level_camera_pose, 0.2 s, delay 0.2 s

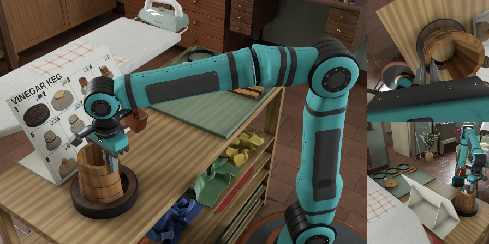R -194 788 850, 0 100 0, -73 0 68, 10. Camera 938, 0 60 80, 100 0 0
R451697462500600500427500568010

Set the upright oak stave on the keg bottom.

R451697463500600500427500568021
